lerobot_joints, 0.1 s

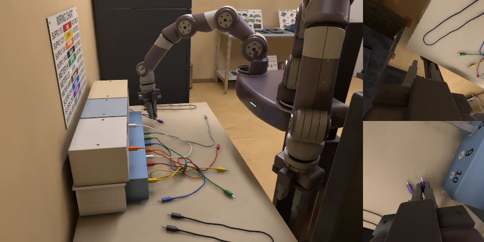R joints 22 49 41 53 11 49 -150, 473 -318 853, -12 20 -97, 87 49 0, 11. L joints 61 20 33 105 -1 34 -37, 200 445 957, -10 -18 -98, 41 -90 12, 32. Torso joints 771. Base. Camera 551 933 1415, -15 -89 -43, -99 16 1
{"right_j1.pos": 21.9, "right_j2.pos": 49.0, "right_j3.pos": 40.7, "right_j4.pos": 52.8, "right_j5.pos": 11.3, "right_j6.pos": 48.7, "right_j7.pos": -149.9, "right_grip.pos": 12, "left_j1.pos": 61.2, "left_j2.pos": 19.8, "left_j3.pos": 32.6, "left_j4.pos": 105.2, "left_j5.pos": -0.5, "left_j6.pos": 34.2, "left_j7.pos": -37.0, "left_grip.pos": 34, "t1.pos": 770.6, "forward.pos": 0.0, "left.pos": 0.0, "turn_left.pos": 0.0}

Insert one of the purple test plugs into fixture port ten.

{"right_j1.pos": 21.4, "right_j2.pos": 42.3, "right_j3.pos": 43.5, "right_j4.pos": 58.4, "right_j5.pos": 11.3, "right_j6.pos": 45.0, "right_j7.pos": -138.0, "right_grip.pos": 0, "left_j1.pos": 61.2, "left_j2.pos": 19.8, "left_j3.pos": 32.5, "left_j4.pos": 105.1, "left_j5.pos": -0.5, "left_j6.pos": 34.2, "left_j7.pos": -37.0, "left_grip.pos": 34, "t1.pos": 770.6, "forward.pos": 0.0, "left.pos": 0.0, "turn_left.pos": 0.0}
